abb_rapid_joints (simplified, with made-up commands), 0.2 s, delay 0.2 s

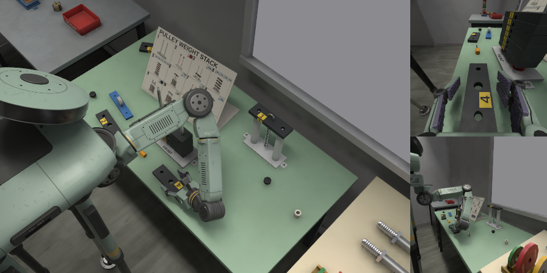R joints 5 102 127 125 66 108 148, 431 -75 42, 4 91 -42, 100 -4 1, 75. Torso joints 615. Base. Camera 13 -715 1418, 39 42 -82, 73 -69 -1
MoveAbsJ [5.4,102.3,127.1,125.5,66.2,108.4,148.3], v10, fine, tool0;
g_MoveTo 74.6;
Set_torso [614.9];
Set_base [0.0,0.0,0.0];

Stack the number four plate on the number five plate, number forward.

MoveAbsJ [5.4,100.6,128.8,124.9,68.1,107.5,148.0], v40, fine, tool0;
Set_base [-0.1,-0.2,0.0];
